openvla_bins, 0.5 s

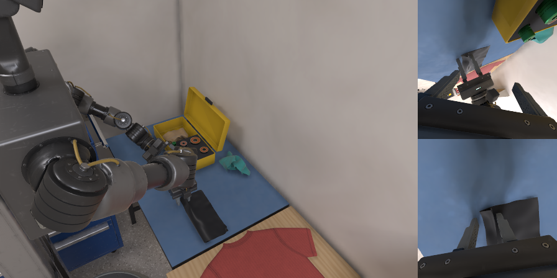R -112 266 1315, -5 70 71, 87 -32 37, 37. L -164 114 1326, 74 67 -5, 67 -75 -4, 108. Base. Camera 1072, 3 -76 -65

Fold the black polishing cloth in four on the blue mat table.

132 127 130 129 129 126 55 128 128 128 128 128 128 251 128 128 128
